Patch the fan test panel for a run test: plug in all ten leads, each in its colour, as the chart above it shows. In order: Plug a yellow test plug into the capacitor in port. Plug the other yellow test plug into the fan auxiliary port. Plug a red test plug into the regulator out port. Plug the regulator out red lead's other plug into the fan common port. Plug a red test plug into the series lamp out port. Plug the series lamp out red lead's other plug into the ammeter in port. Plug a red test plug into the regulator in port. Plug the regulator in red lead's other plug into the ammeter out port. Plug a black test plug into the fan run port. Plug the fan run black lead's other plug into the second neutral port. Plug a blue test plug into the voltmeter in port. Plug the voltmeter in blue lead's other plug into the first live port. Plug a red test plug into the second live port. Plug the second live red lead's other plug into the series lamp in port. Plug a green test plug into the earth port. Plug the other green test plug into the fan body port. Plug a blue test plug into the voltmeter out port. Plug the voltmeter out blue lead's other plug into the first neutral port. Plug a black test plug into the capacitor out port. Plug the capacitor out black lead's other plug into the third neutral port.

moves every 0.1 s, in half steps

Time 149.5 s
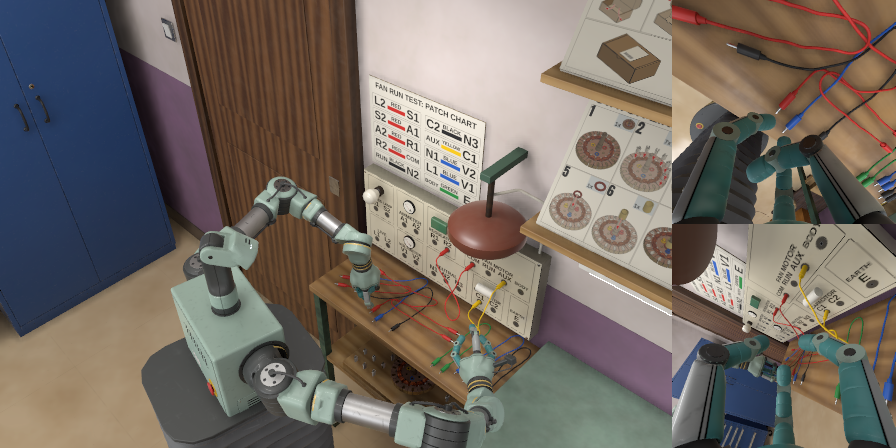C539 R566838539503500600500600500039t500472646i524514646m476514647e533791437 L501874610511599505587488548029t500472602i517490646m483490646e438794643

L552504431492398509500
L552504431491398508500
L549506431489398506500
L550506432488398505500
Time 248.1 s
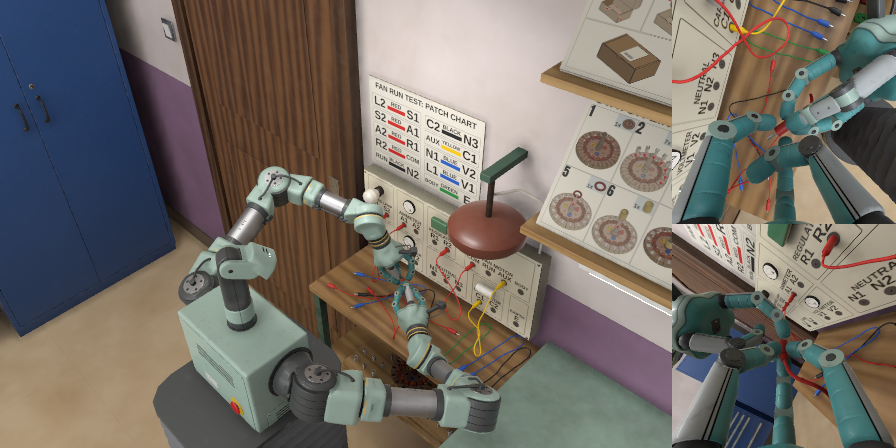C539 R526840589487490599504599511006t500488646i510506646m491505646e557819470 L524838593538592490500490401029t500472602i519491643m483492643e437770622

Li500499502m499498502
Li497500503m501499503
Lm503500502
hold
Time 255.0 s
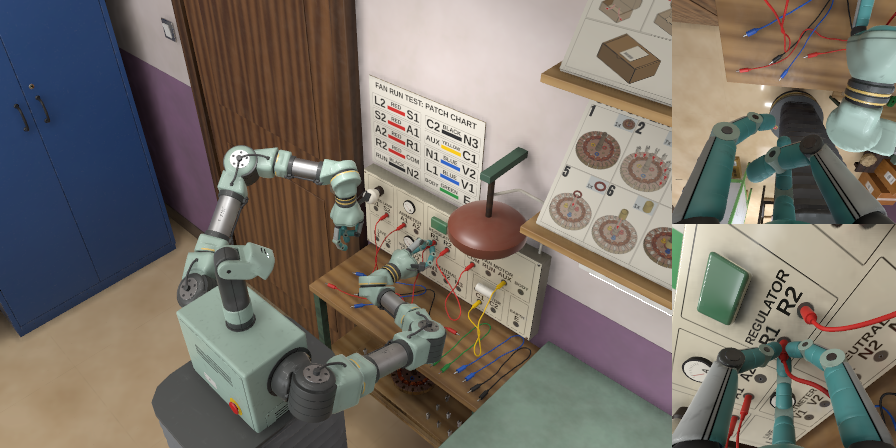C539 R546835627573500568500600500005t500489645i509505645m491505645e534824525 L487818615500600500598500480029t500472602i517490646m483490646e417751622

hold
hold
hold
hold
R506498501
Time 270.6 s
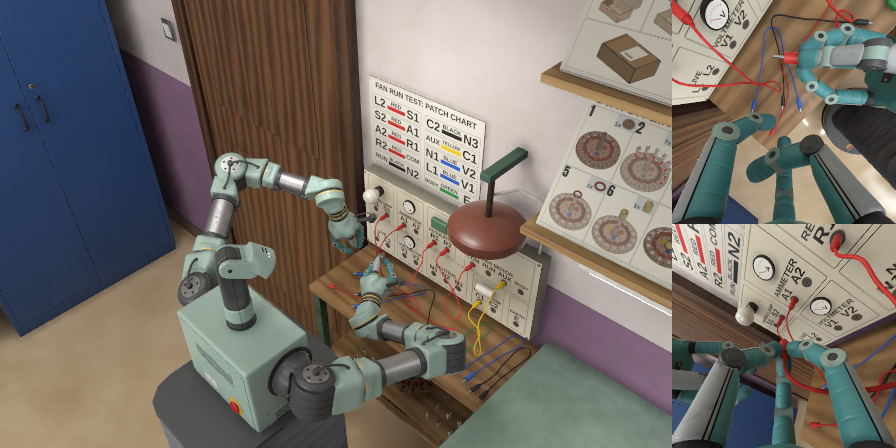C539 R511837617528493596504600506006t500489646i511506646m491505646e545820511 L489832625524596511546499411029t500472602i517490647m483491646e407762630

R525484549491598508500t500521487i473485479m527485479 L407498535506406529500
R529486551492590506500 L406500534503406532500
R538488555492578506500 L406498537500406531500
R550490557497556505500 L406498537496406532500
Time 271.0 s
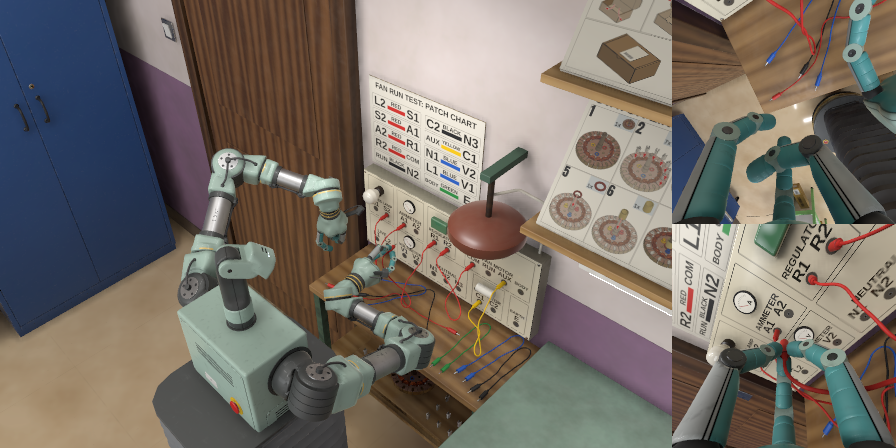C539 R516836625566498575502600501005t500489646i510506646m492505646e527834527 L474833631501598518581510442029t500472602i517490647m483491646e406757628

R559494558498536504500 L407498535491406530500
R558494551500520503500 L410498536489408527500e488516510
R549494540 L415500532488414526500e483524514
R530494524 L429500527488430520500e484526516
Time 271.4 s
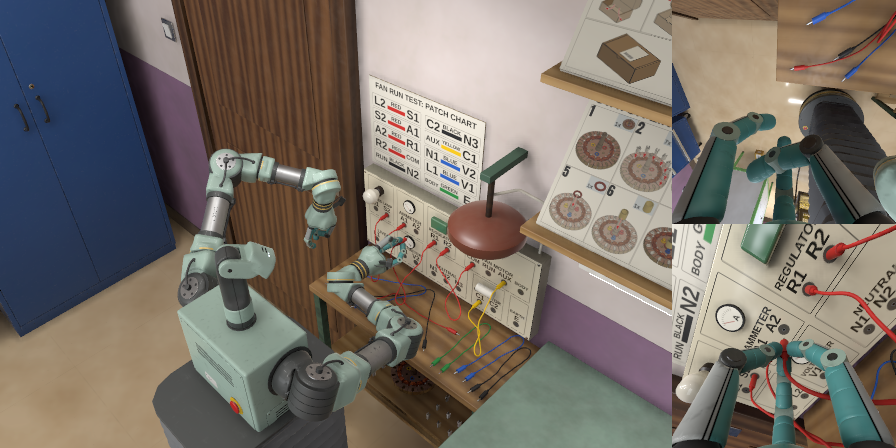C539 R525835632575500566500600500005t500489646i510506646m492505646e520832534 L461833636481598508597520483029t500472602i517490647m483491646e404757628

Rt500515491i479488485m521488485 L446500519490446516500e487526513
R505496503t500514492i480489487m519489487 L466498510e495520509
L481498503498482507500
hold
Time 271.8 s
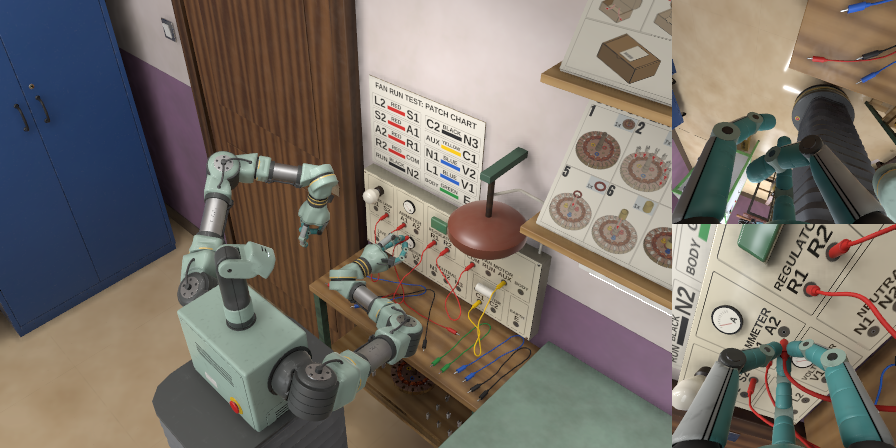C539 R526835634575500566500600500006t500489646i510506646m491505646e520831535 L455833638475597500597525501029t500472602i517490647m483491646e401760630

hold
L500496497500500500500
hold
hold
R504496502
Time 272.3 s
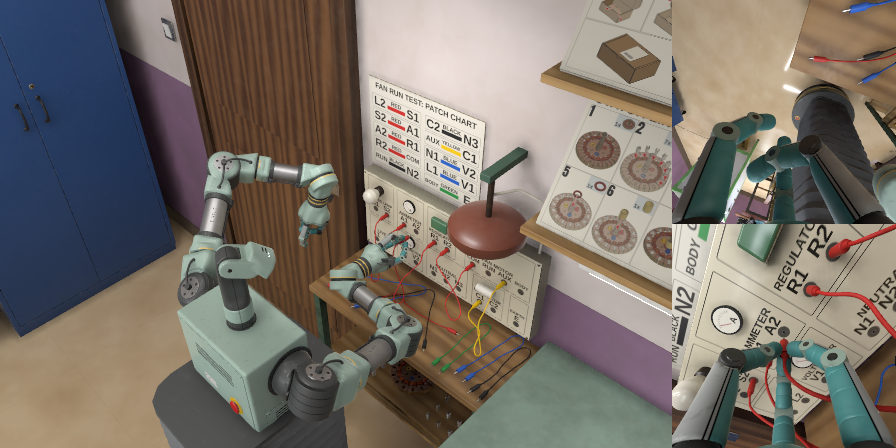C539 R526835634575500566500600500006t500489646i510506646m491505646e520831535 L455833638474597500597526501029t500472602i517490647m483491646e401760630

R511496507
R517496514
R521498519500502500500
R522498521
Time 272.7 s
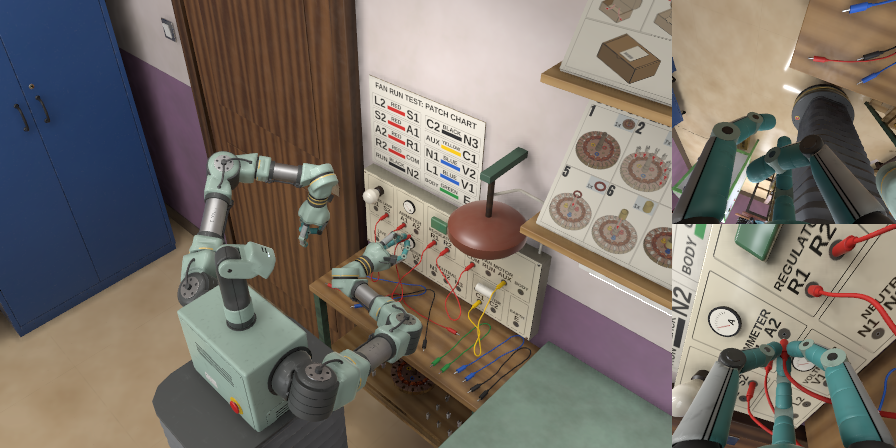C539 R528835636575500566500600500006t500489646i510506646m491505646e519829536 L455833638475597500597525501029t500472602i517490647m483491646e401760630

R524498519
R522496518
R523496515
R520496515
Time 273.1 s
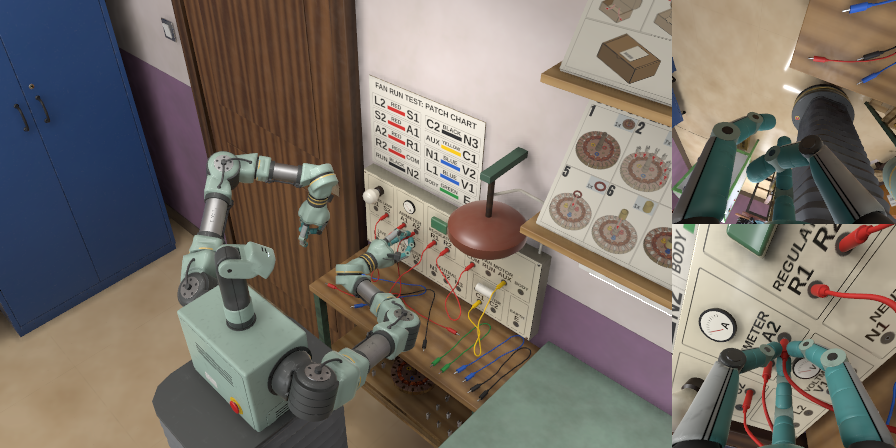C539 R531835639575500566500600500006t500489646i510506646m491505646e518828538 L455833638475597500597525501029t500472602i517490647m483491646e401760630

R523496515t500517490i478488484m522488484 L500498497
R519498513t500519489i475486482m524486481
R520498512t500521487i473485479m526485478
Ri473484480m526485479
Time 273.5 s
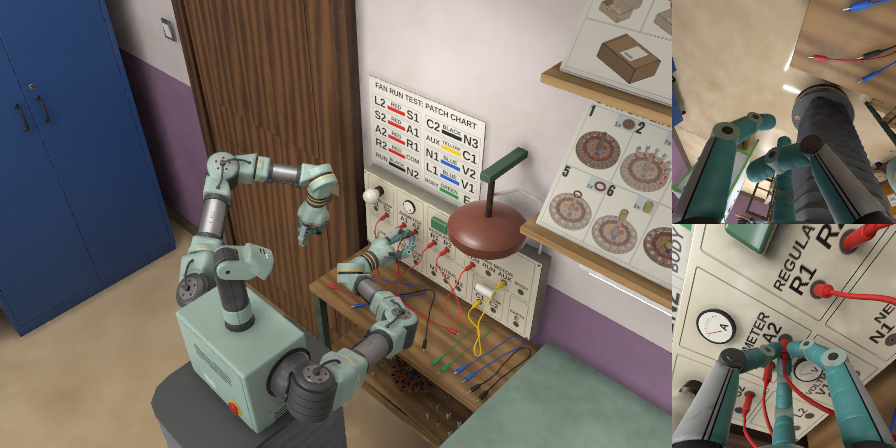C539 R531835640575500566500600500005t500490645i511506645m492505645e518827538 L454833637475597500597525501029t500472602i517490647m483491646e401760630

hold
hold
hold
R510498500e504490499
R502498493
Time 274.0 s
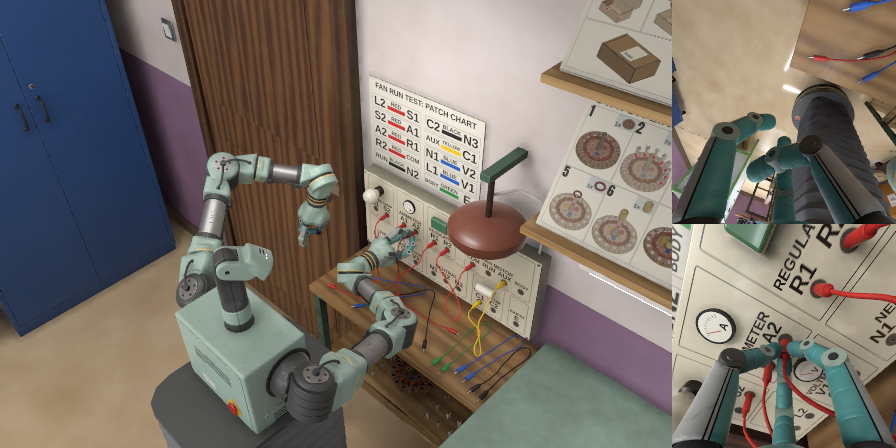C539 R531835640575500566500600500005t500490645i511506645m492505645e518827538 L454833638475597500597525501029t500472602i517490647m483491646e402761630

R502498493
R502498493
hold
hold
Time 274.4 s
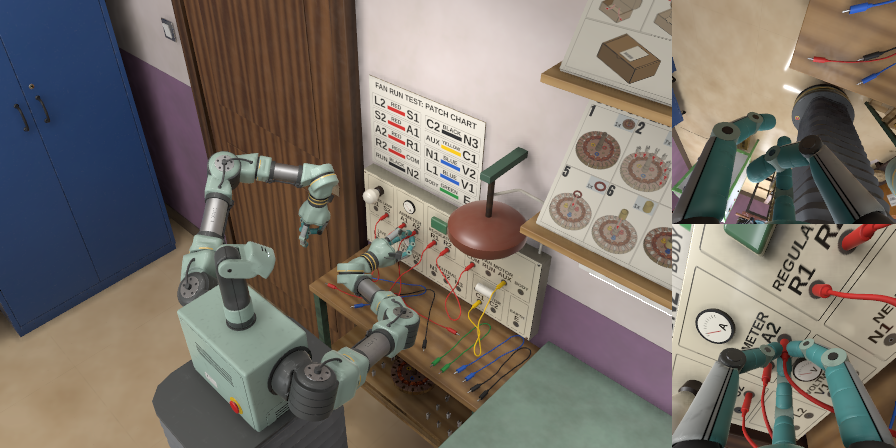C539 R531835640575500566500600500005t500490645i511506646m492505645e518826538 L455833638474597500597526501029t500472602i517490647m483491646e401760630

hold
hold
hold
R502496496
hold
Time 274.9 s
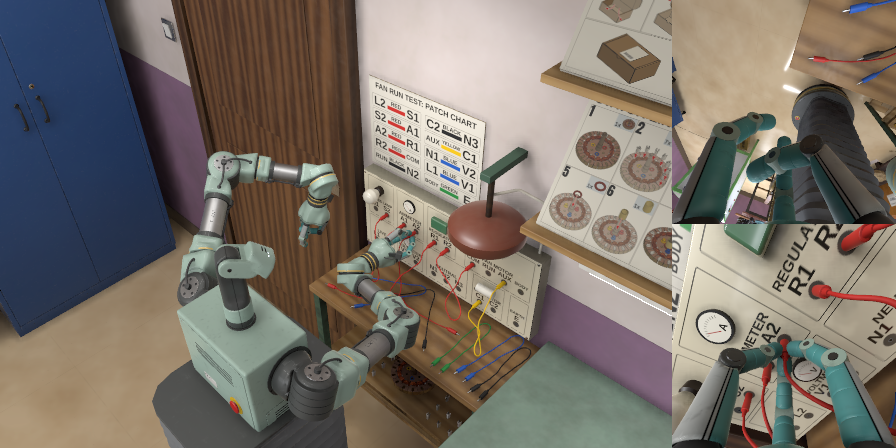C539 R532835639575500566500600500005t500490645i511506646m492505645e519826538 L455833638475597500597525501029t500472602i517490647m483491646e401760630

hold
R505496496
R507496499
R511496504t500518489i475486481m523486482
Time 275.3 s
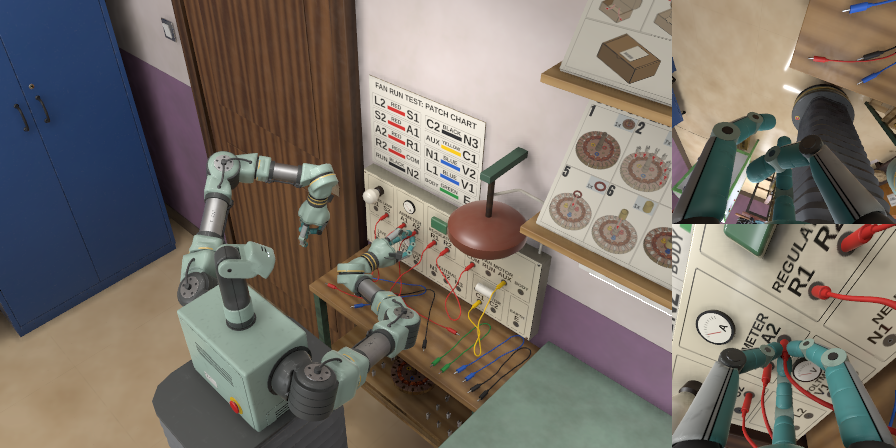C539 R532835639575500566500600500005t500490645i511506646m492505645e519826538 L455833638475597500597525501029t500472602i517490647m483491646e401760630

R518496509t500520487i472484478m526484479
R519496510500500500500i472484479
R520496512
Rt500520488
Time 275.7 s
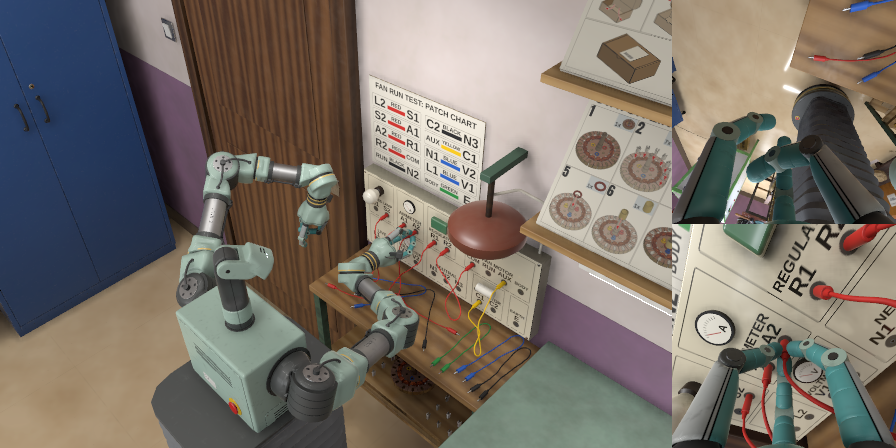C539 R532835640575500566500600500005t500490645i511506646m492505645e518826538 L454833638475597500597525501029t500472602i517490647m483491646e401760630

hold
hold
hold
R507496499
R503496495
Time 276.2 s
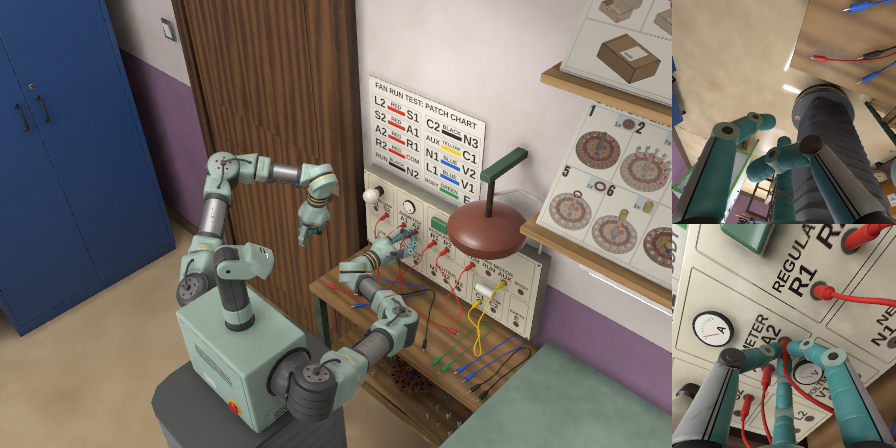C539 R533835640575500566500600500005t500490645i511506646m492505645e518825538 L455833638475597500597525501029t500472602i517490647m483491646e401760630

R501496492
R498496491
R498496491
hold
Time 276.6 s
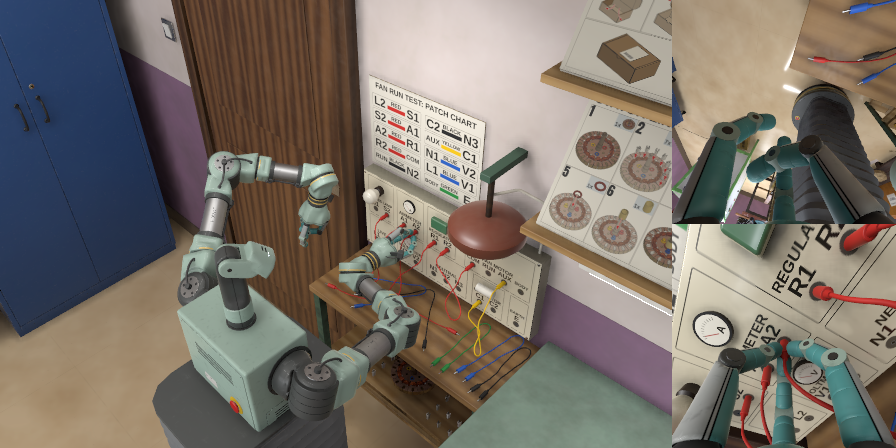C539 R533835640575500566500600500005t500489645i511506646m492505645e519826538 L455833638474597500597526501029t500472602i517490647m483491646e401760630

Rt500519489i475486482m523486482
Rt500515492i480489487m519489487
Rt500517490i478487484m521488484
Rt500519489i475486482m524486482
Rt500516491i480488486m520489486
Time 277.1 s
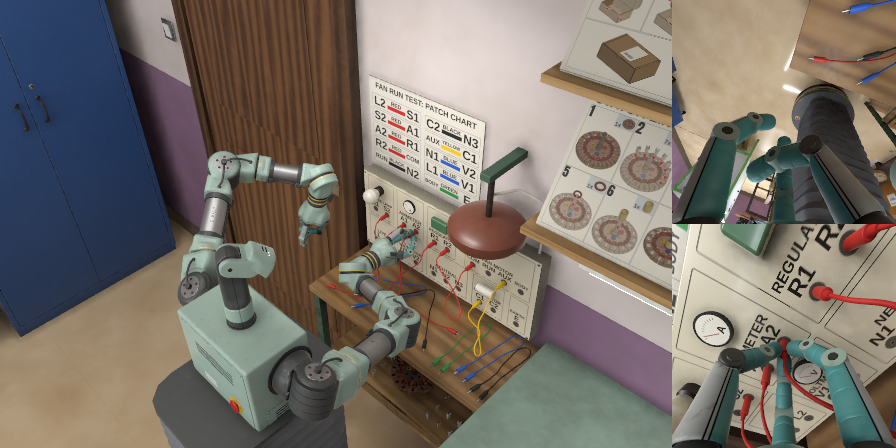C539 R533835640575500566500600500006t500489646i511506646m492505646e519826538 L455833638475597500597525501029t500472602i517490647m483491646e401760630

Rt500505497i493496496m507496496
R499496496t500499500i501500500m499500500
Rt500498500i502501500m498501500
Rt500497500i503501500m498501500
Rt500496500i503502500m497502500
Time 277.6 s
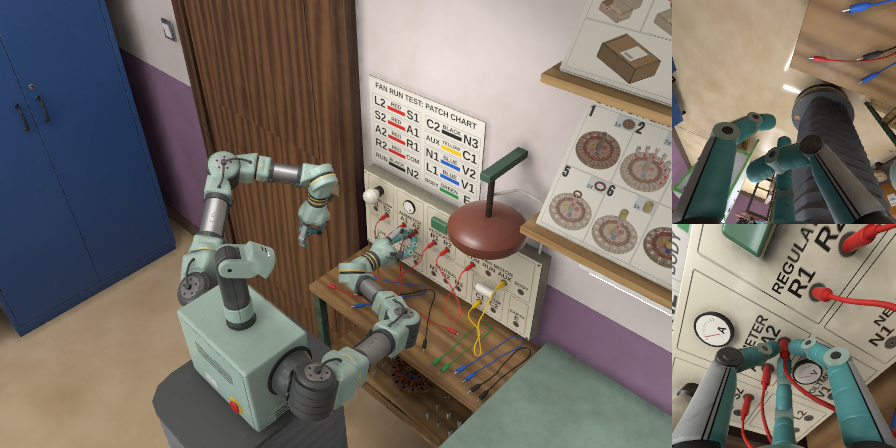C539 R533835640575500566500600500012t500486646i514507646m489507646e519826538 L455833638475597500597525501029t500472602i517490647m483491646e401760630

Rt500488500i510506500m488507500
Rt500488500i510506500m487507500
hold
Rt500496500
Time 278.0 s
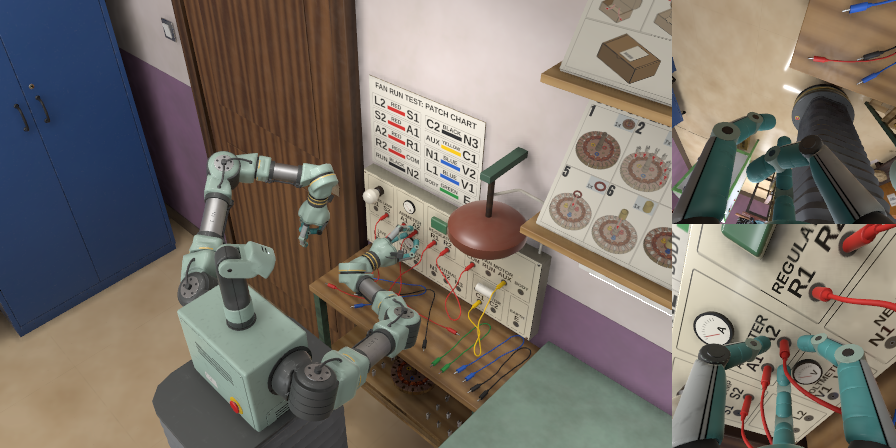C539 R533835640575500566500600500037t500474646i523513646m477513646e519826538 L455833638475597500597525501029t500472602i517490647m483491646e401760630

hold
hold
R500496497
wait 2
R495496491
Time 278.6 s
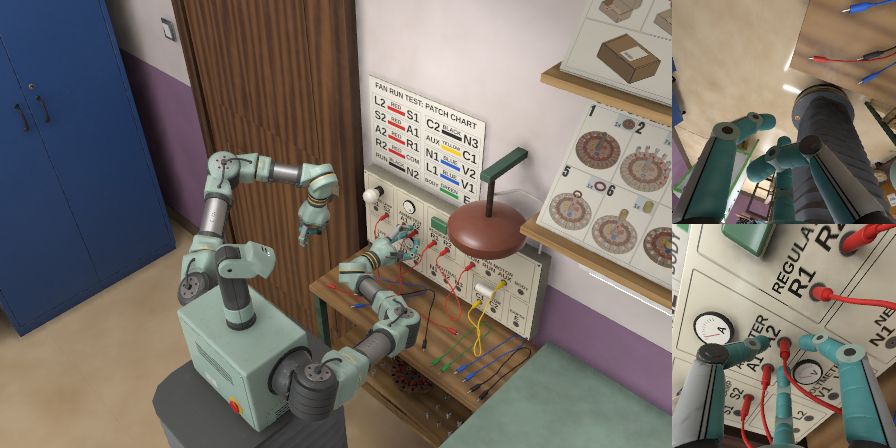C539 R533835640575500566500600500039t500473646i524514646m475514646e519826538 L455833638475597500597525501029t500472602i517490647m483491646e401760630

R486496483
R469492466 L502498493502498499500
R451488447 L510500487504496499500
R436482420502494499500e523534465 L530508467506488495500
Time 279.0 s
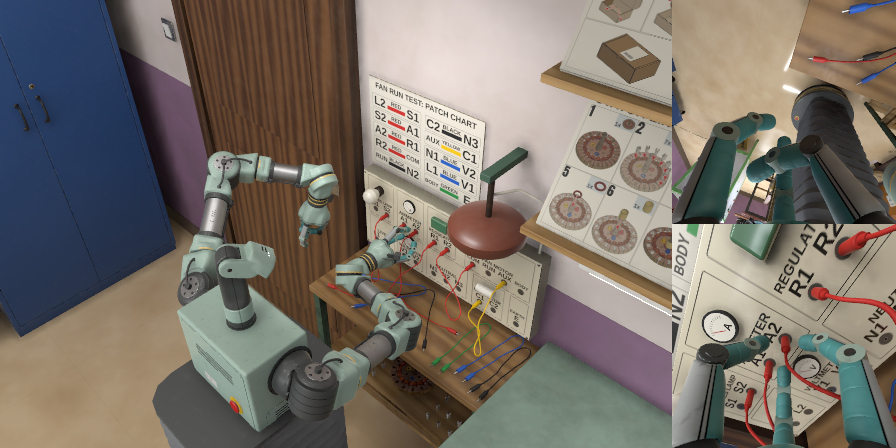C539 R529835637575500566500600500039t500473646i524514646m475514646e520828536 L455833638475597500597525502029t500472602i517490647m483491646e401760630

R433478394503486497500 L556518446511478491500
R446478363507472496500 L586528419514466486500
R465484339511460494500 L608538398517456483500
R490490321513450494500 L623542382519450479500
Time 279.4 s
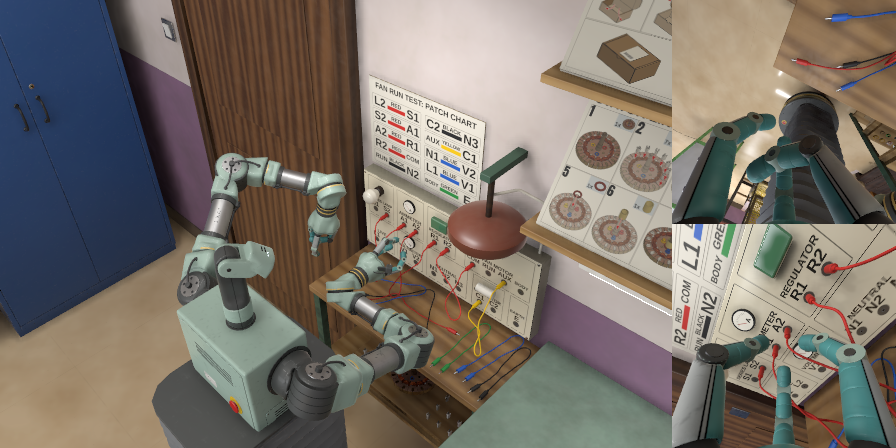C539 R520832620567498574501600502039t500473646i524514646m475514646e529834525 L465837629480598503597520517029t500472602i517490647m483491646e409763630

R509496313515444493500e643460309 L631546376519448476500
R532500313513442494500e641424287 L631546373520446473500
R551504317512442493500e624400267 L631546373518448472500
R572508323511444494500e598388252 L630546374518448472500
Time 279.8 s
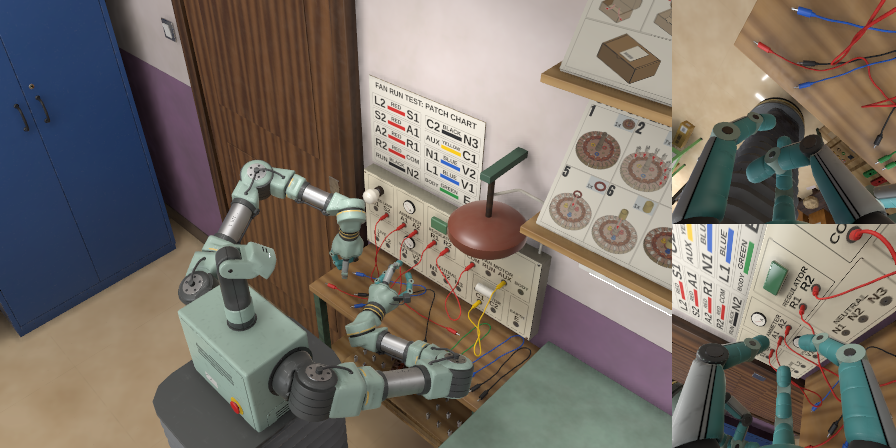C539 R523832594544489589503599510039t500473646i524514646m475514646e550827496 L485844611489599510590505543029t500472602i517490647m483491646e426768627

R584510329508446494500e567388242 L631546373515448472500
R589512332505450496500e532398245 L631546376514448473500
R592514335502452496500e500416259 L628546378511448473500
R590514339499456496500e476428280 L623544382510450474500
